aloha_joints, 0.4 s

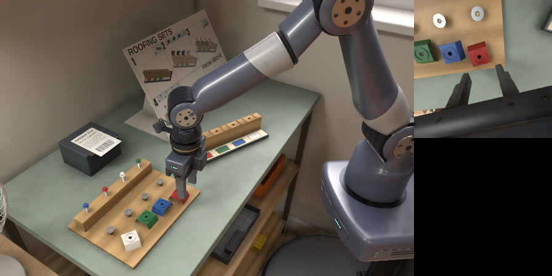R joints -1 40 82 0 58 30, 543 12 60, 0 0 -100, -48 -88 0, 44. Torso joints 455. Base. Camera 554 616 672, -8 -79 -61, -100 9 1
[-0.023, 0.702, 1.429, 0.004, 1.006, 0.524, 0.40, 0.455, 0.000, 0.000, 0.000]

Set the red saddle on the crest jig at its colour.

[-0.023, 0.706, 1.437, 0.004, 0.994, 0.523, 0.40, 0.455, 0.000, 0.000, 0.000]
